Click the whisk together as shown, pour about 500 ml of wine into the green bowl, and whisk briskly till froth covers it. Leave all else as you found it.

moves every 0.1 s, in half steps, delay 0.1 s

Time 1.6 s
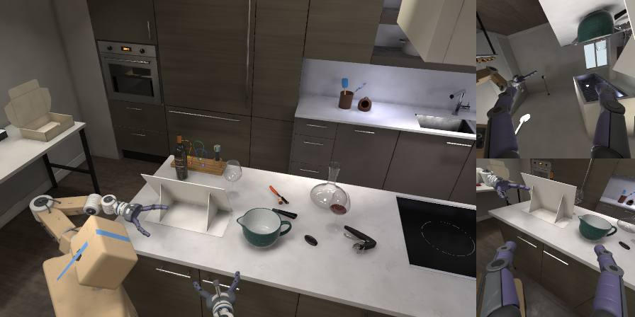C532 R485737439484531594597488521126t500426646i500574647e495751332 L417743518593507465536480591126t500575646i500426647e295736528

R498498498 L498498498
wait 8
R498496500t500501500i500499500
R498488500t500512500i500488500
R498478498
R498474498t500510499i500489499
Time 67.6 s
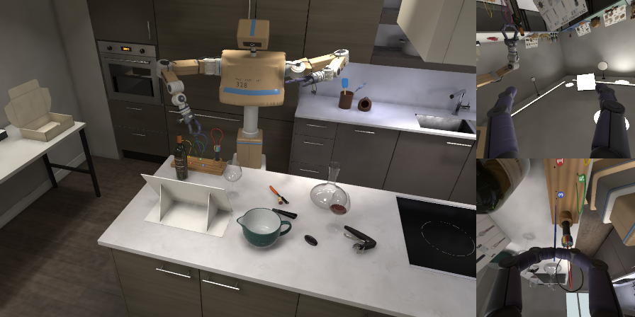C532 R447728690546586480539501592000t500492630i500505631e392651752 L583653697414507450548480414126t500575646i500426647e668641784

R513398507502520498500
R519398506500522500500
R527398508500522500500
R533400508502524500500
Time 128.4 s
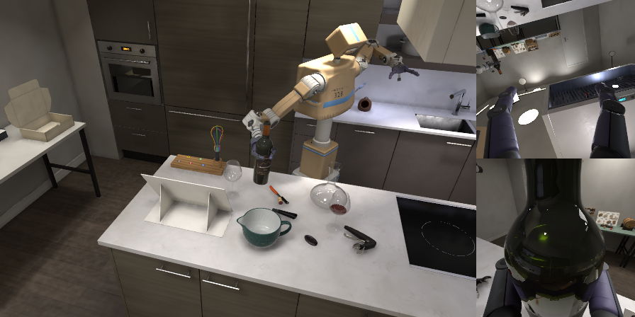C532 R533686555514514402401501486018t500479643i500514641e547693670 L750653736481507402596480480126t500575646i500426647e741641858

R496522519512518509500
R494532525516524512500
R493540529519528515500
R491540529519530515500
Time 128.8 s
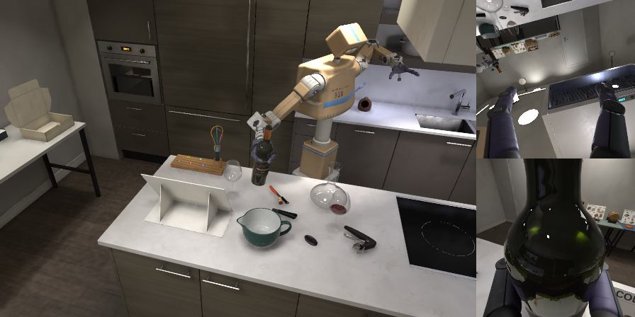C532 R532693559498523403400494500018t500479643i500514641e549699674 L751653736481507402596480480126t500575646i500426647e741641858

R492540527519530515500
R494544527519530515500
R494544527519530515500
R494544527521530515500t500533481i500475492
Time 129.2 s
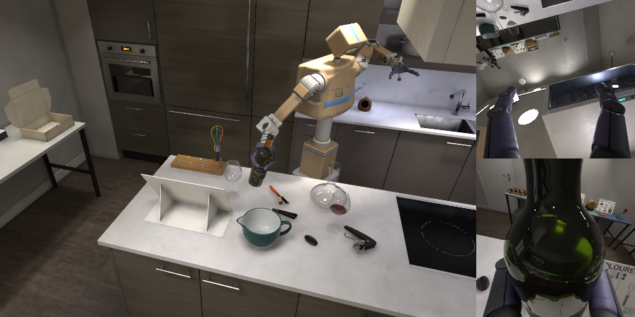C532 R529704564474532409404482521018t500479643i500514641e553706679 L751653736481507402596480480126t500575646i500426647e741641858

R492544525521530515500
R492546525521530515500
R494546525519530515500
R494546527521532515500
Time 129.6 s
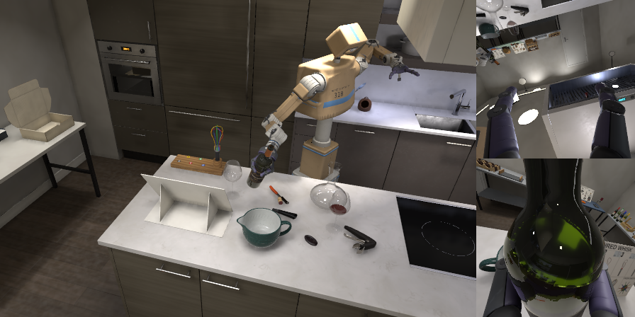C532 R526716569452539422413469538019t500479643i500514642e553707682 L751653736481507402596480480126t500575646i500426647e741641858

R494546527521530515500
R492548525521530515500
R490546524521532515500
R490544526521532515500
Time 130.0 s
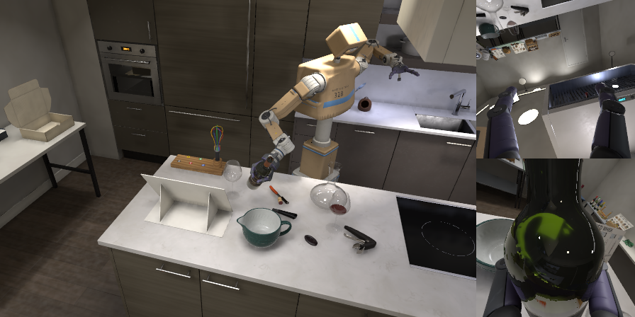C532 R524728574432541439427455551019t500479643i500514642e548699676 L751653736481507402596480480126t500575646i500426647e741641858

R490544526522532513500
R490544524522532513500
R490544524524532514500
R490542524524530512500
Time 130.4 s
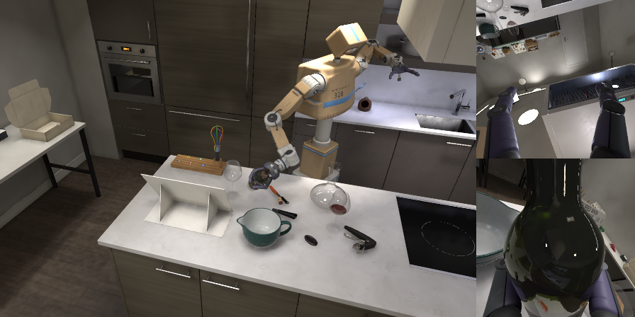C532 R521739580415537462447440560018t500479643i500514642e552695663 L751653736481507402596480480126t500575646i500426647e741641858

R493540521525524508500
R496536516526516504500
R500530510531506497500
R503528505537500490500
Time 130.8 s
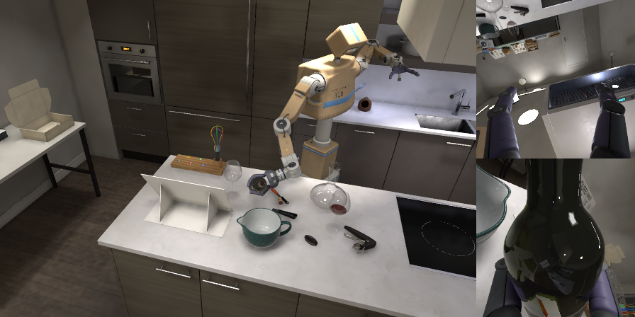C532 R519749583408535482461427557018t500478643i500514642e564699655 L751653736481507402596480480126t500575646i500426647e741641858

R505526505536496486500t500534480
R504524509534494485500
R503520513532494487500
R503518513529494488500
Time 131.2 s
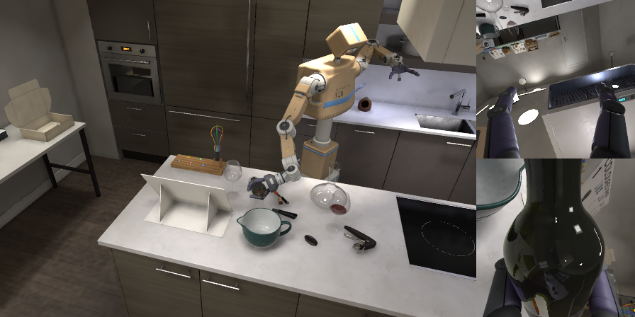C532 R520756584411544489455419537018t500478643i500513642e569701652 L751653736481507402596480480126t500575646i500426647e741641858

R504512511523496489500
R502504509516498491500
R503496507510500494500t500533485i500465478
hold
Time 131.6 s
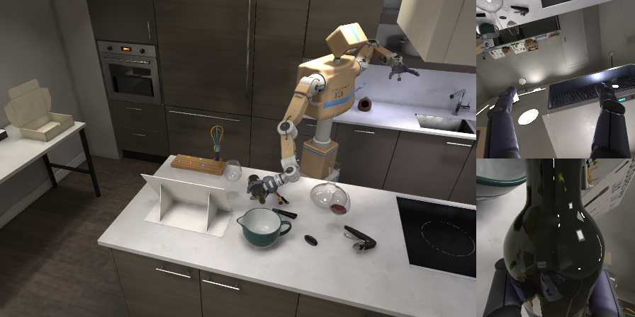C532 R520760586413550493450417525018t500478643i500513642e571702652 L751653736481507402596480480126t500575646i500426647e741641858

hold
Rt500534484i500469484
hold
R502490502503500495500
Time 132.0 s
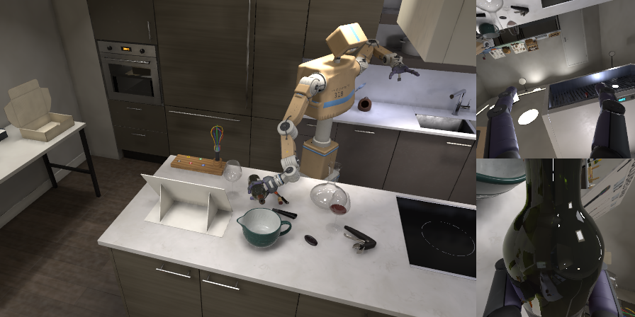C532 R520760586414550493450417525016t500478644i500510639e571702652 L751653736481507402596480480126t500575646i500426647e741641858

hold
hold
hold
hold
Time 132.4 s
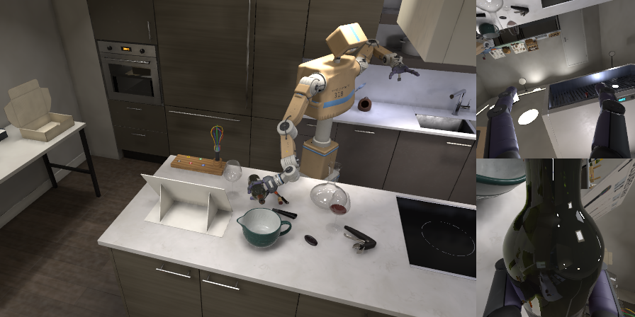C532 R520760586414551493449418525016t500478644i500510639e570702652 L751653736481507402596480480126t500575646i500426647e741641858

R503490505
R503488505
hold
hold
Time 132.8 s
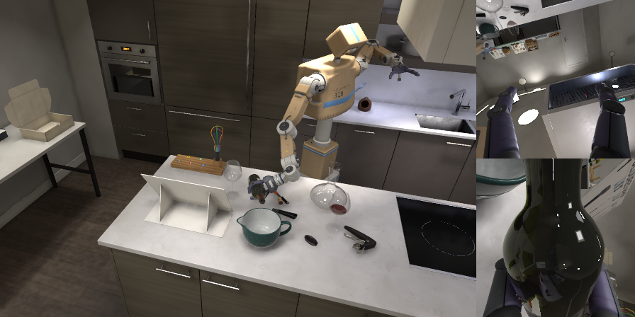C532 R520760586414551493449418525016t500478644i500510639e570702652 L751653736481507402596480480126t500575646i500426647e741641858

hold
hold
hold
hold
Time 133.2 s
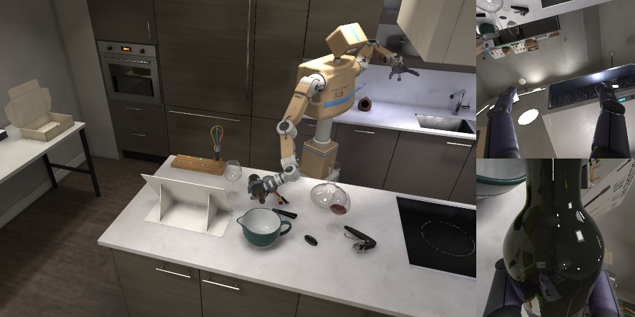C532 R520760586414551493449418525016t500478644i500510639e570701652 L751653736481507402596480480126t500575646i500426647e741641858

hold
hold
R501494504507500495500
R503494507512498494500
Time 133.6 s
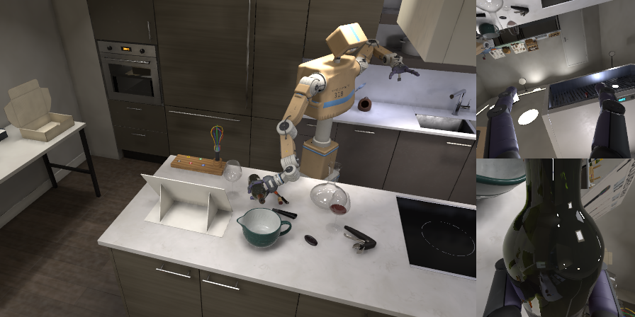C532 R520760586414551494449418525016t500478644i500510639e570702652 L751653736481507402596480480126t500575646i500426647e741641858

R504496509516498491500
R502498511523498491500
R502498511525498489500
R504494511525498489500
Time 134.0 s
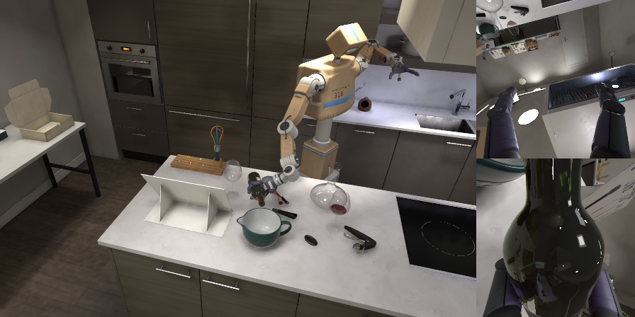C532 R520761588416555498445417514016t500478644i500510639e571701651 L751653736481507402596480480126t500575646i500426647e741641858

R502484511525500491500
R502474509522500495500
R503468507521500497500
R502468509521500497500
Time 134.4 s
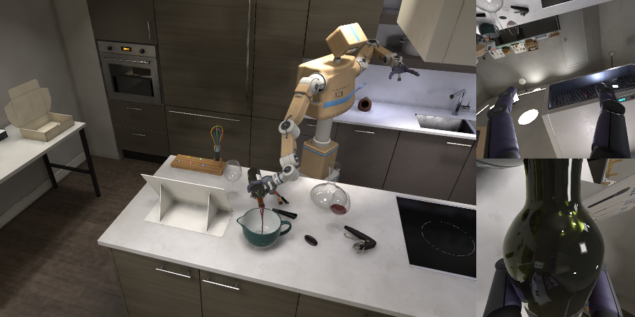C532 R520759589418557506443418501016t500478644i500510639e572699649 L751653736481507402596480480126t500575646i500426647e741641858

R502466509519500496500
R503466507517500496500
R503474507515502497500
R503480507511502498500
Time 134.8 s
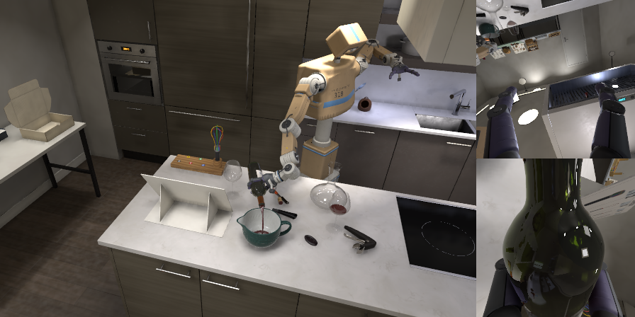C532 R520754590419557513442419491016t500478644i500511639e573696646 L751653736481507402596480480126t500575646i500426647e741641858

R503486505507500497500
R501488504
hold
R501490504500500498500
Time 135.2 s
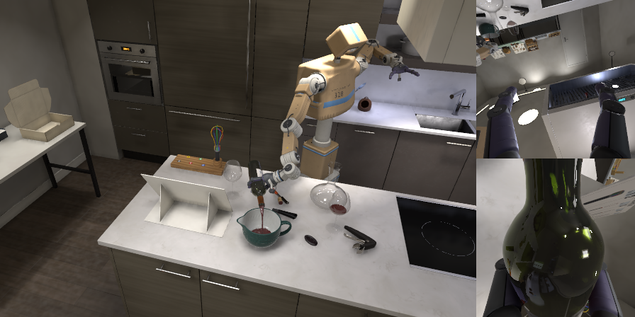C532 R520753590419556515442419489016t500478644i500511639e574695645 L751653736481507402596480480126t500575646i500426647e741641858

hold
hold
hold
hold
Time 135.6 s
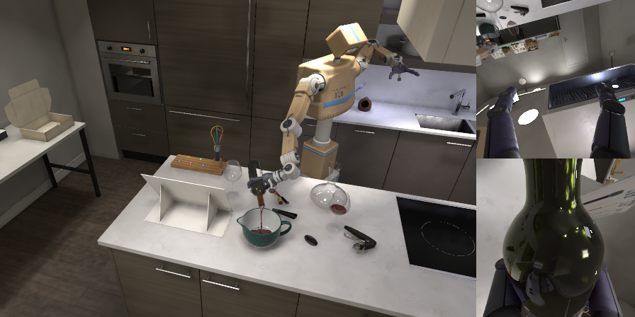C532 R520753590419556515442419490016t500478644i500510639e574695645 L751653736481507402596480480126t500575646i500426647e741641858

hold
hold
hold
hold
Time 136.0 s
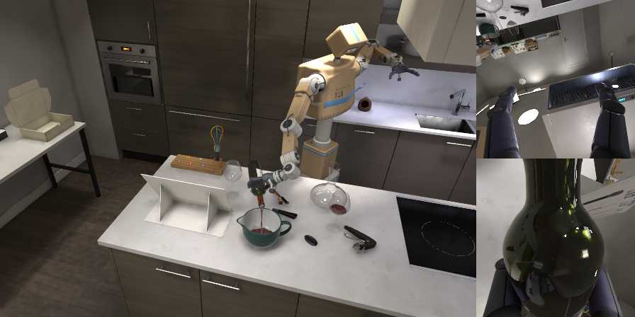C532 R520753590419556515442419490016t500478644i500510639e574695645 L751653736481507402596480480126t500575646i500426647e741641858

hold
hold
hold
hold
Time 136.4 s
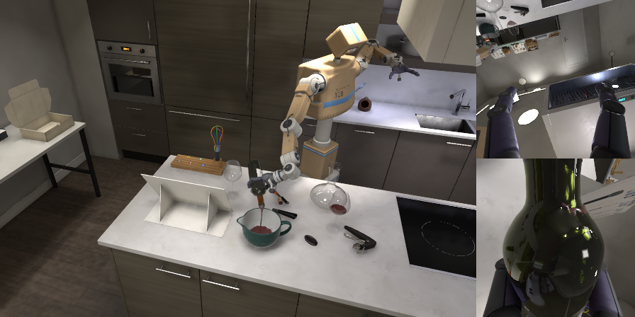C532 R520753590419556515442419490016t500478644i500511639e574695645 L751653736481507402596480480126t500575646i500426647e741641858

hold
hold
hold
hold
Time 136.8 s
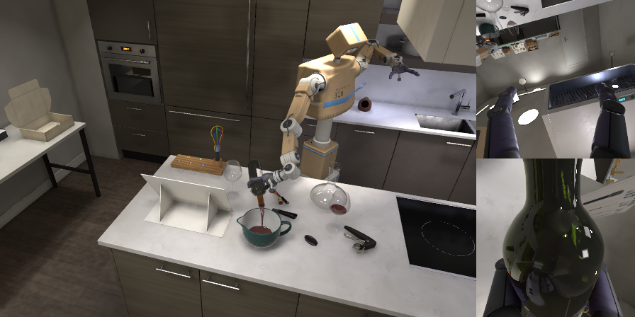C532 R520753590419556515442419490016t500478644i500511639e574695645 L751653736481507402596480480126t500575646i500426647e741641858

hold
hold
hold
hold
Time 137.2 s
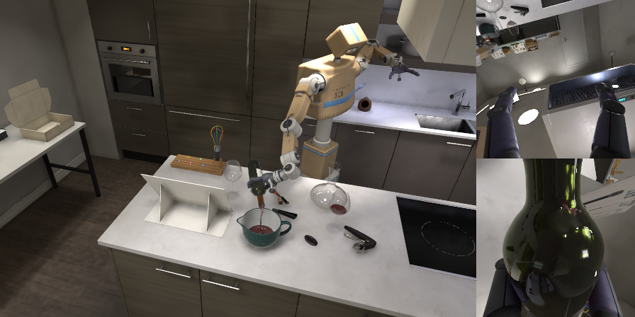C532 R520753590419556515442419490016t500478644i500511639e574695645 L751653736481507402596480480126t500575646i500426647e741641858

hold
hold
hold
hold
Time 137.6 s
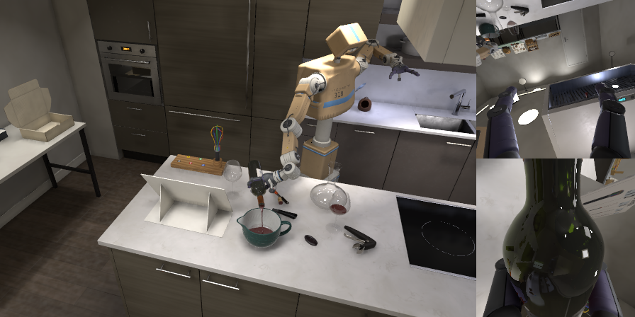C532 R520753590419556515442419490016t500478644i500511639e574695645 L751653736481507402596480480126t500575646i500426647e741641858

hold
hold
hold
hold
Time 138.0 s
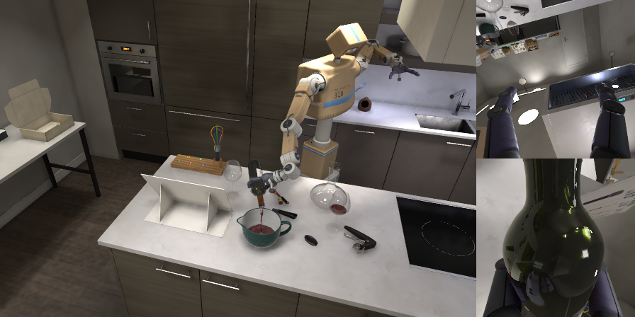C532 R520753590419556515442419489016t500478644i500511639e574695645 L751653736481507402596480480126t500575646i500426647e741641858

hold
hold
hold
hold
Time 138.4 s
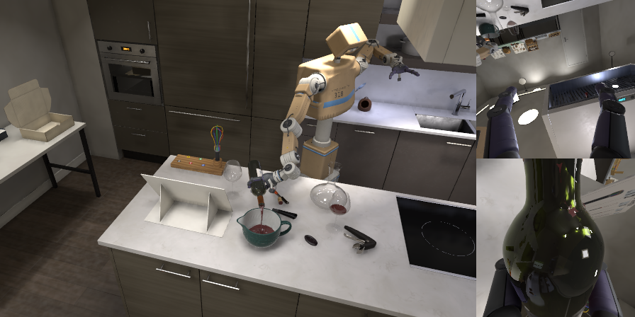C532 R520753590419556515442419489016t500478644i500511639e574695645 L751653736481507402596480480126t500575646i500426647e741641858

hold
hold
hold
hold
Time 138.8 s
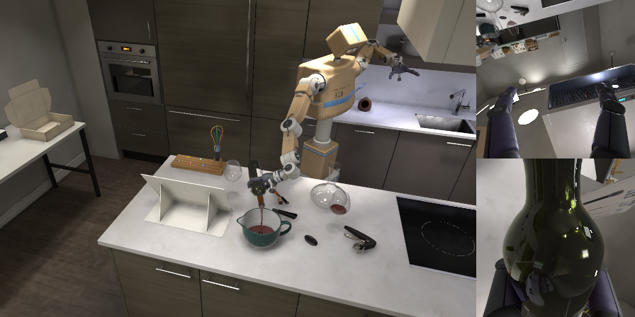C532 R520753590419556515442419489016t500478644i500511639e574695645 L751653736481507402596480480126t500575646i500426647e741641858

hold
hold
hold
hold
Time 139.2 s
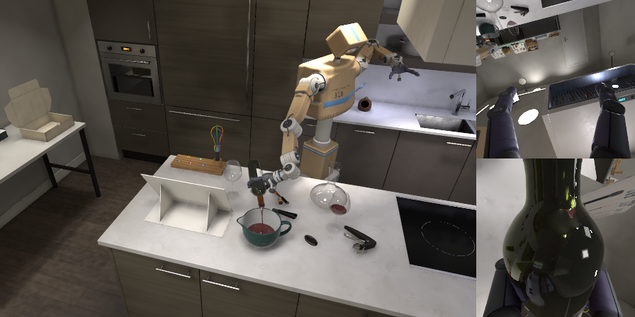C532 R520753590419556515442419489016t500478644i500511639e574695645 L751653736481507402596480480126t500575646i500426647e741641858

hold
hold
hold
hold
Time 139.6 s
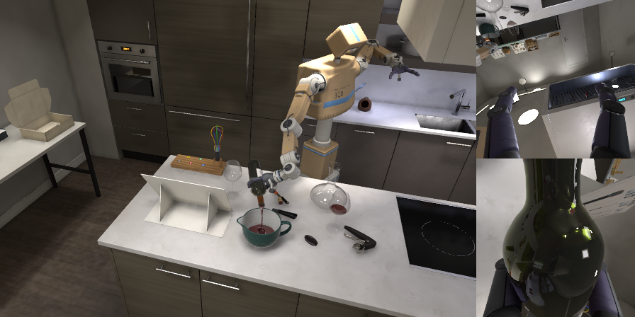C532 R520753590419556515442419489016t500478644i500511639e574695645 L751653736481507402596480480126t500575646i500426647e741641858

hold
hold
hold
hold
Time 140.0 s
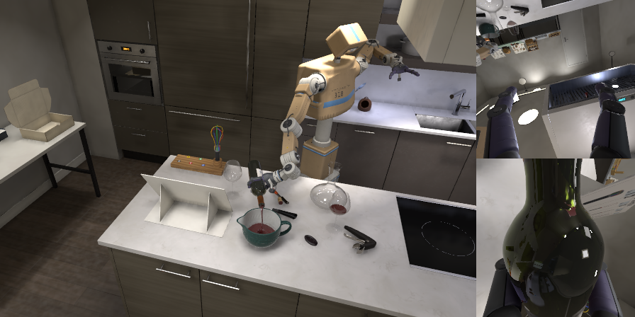C532 R520753590419556515442419489016t500478644i500511639e574695645 L751653736481507402596480480126t500575646i500426647e741641858

hold
hold
hold
hold
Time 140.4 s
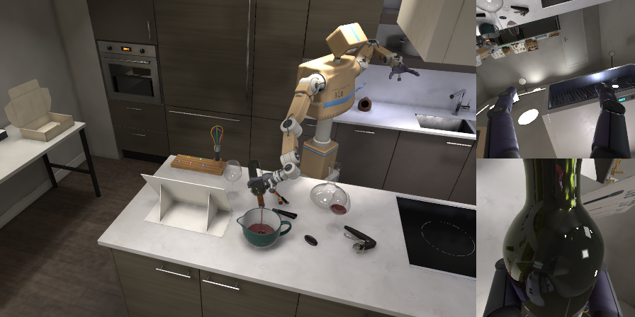C532 R520753590419556515442419489016t500478644i500511639e574695645 L751653736481507402596480480126t500575646i500426647e741641858

hold
hold
hold
hold
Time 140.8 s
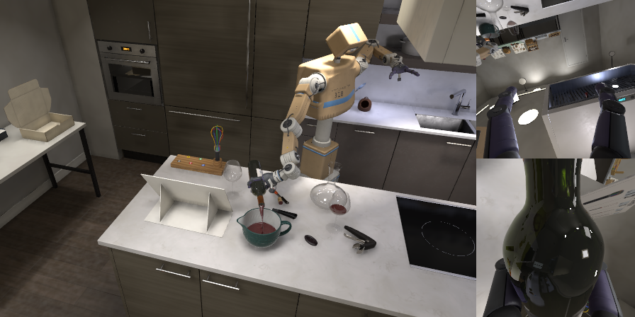C532 R520753590419556515442419489016t500478644i500511639e574695645 L751653736481507402596480480126t500575646i500426647e741641858

hold
hold
hold
hold
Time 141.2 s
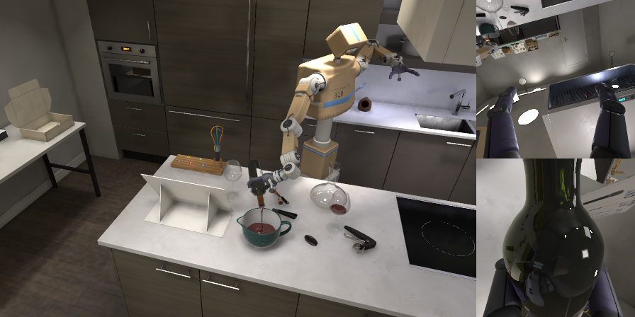C532 R520753590419556515442419489016t500478644i500511639e574695645 L751653736481507402596480480126t500575646i500426647e741641858

hold
hold
hold
hold
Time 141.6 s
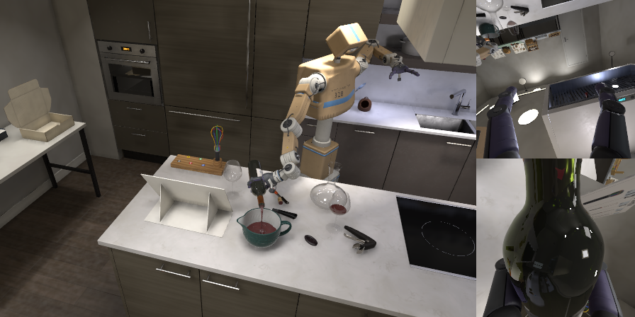C532 R520753590419556515442419489016t500478644i500511639e574695645 L751653736481507402596480480126t500575646i500426647e741641858

hold
hold
hold
hold
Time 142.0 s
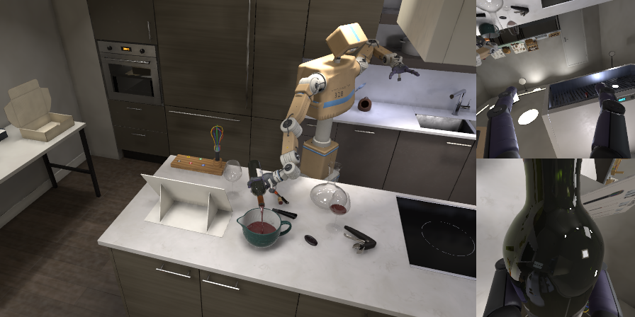C532 R520753590419556515442419489016t500478644i500511639e574695645 L751653736481507402596480480126t500575646i500426647e741641858

hold
hold
hold
hold
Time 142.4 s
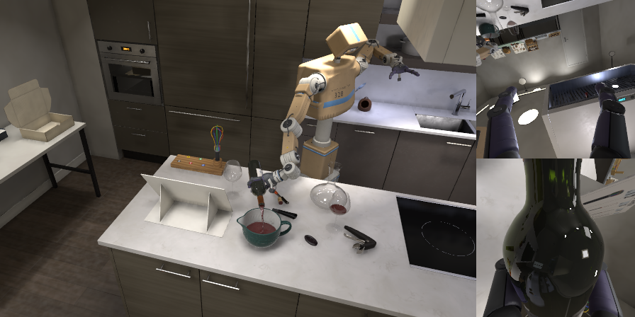C532 R520753590419556515442419489016t500478644i500511639e574695645 L751653736481507402596480480126t500575646i500426647e741641858

hold
hold
hold
hold
